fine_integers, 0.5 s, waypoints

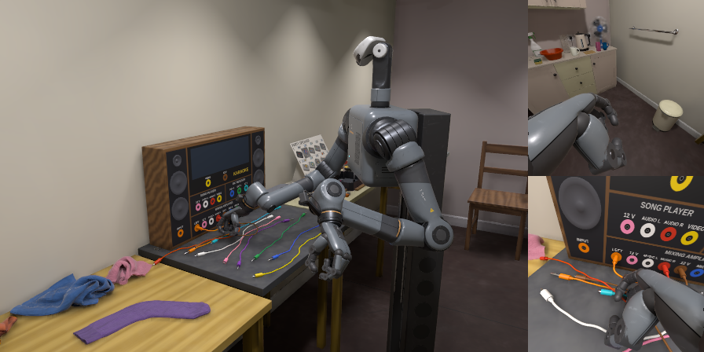R 602 -200 34, 21 40 -89, 73 -67 -12, 14, tips 17 24 107, 26 65 108, 6 44 74, -13 40 67. L 316 498 210, 50 24 -83, 60 -79 13, 10, tips 17 -27 108, 26 -65 109, 6 -44 75, -13 -40 67. Base. Camera 442 1436 702, 0 -97 -25, -100 0 -1
60209,-19954,3442,-25847,-10851,-5172,1352,1734,2446,10716,2564,6516,10815,560,4380,7442,-1308,3998,6670,31592,49816,20997,-27833,-9960,-8835,1039,1729,-2747,10765,2557,-6471,10901,560,-4402,7521,-1310,-4022,6693,0,0,0

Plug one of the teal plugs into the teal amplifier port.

60480,-20124,2756,-25867,-10831,-5216,1348,1735,2522,10763,2564,6716,10915,560,4380,7542,-1307,3995,6616,31554,49848,20989,-27833,-9966,-8836,1069,1728,-2698,10779,2566,-6463,10905,560,-4400,7510,-1305,-4024,6721,1,0,-3
